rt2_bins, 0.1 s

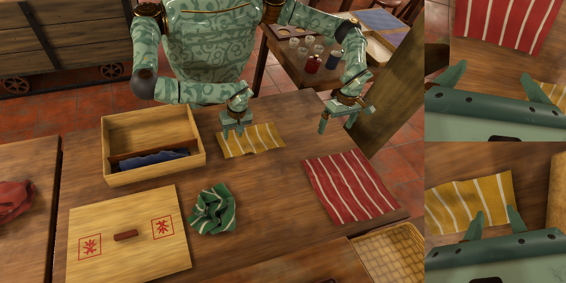R 454 -19 61, 1 0 -100, -1 -100 0, 46. L 561 343 112, 18 -1 -98, -1 -100 0, 110. Base. Camera 1003 -285 813, -57 19 -80, 28 96 3

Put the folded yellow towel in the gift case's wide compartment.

0 129 119 127 128 128 128 149 128 128 128 128 128 128 0 128 128 128
